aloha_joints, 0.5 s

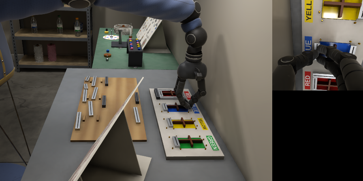R joints 108 6 -121 62 -71 28 -44, 967 1 42, 2 1 -100, -98 -19 -2, 0, tips 0 -9 176, 15 8 177, -15 8 177. Torso joints 534. Base. Camera 855 -1009 561, -9 90 -43, 99 12 4
[1.878, 0.100, -2.114, 1.084, -1.231, 0.485, -0.767, 0.00, 0.000, -0.009, 0.176, 0.015, 0.008, 0.177, -0.015, 0.008, 0.177, 0.534, 0.000, 0.000, 0.000]

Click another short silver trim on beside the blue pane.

[1.882, 0.105, -2.109, 1.095, -1.230, 0.479, -0.761, 0.00, 0.000, -0.001, 0.171, 0.015, 0.002, 0.174, -0.015, 0.002, 0.174, 0.534, 0.000, 0.000, 0.000]
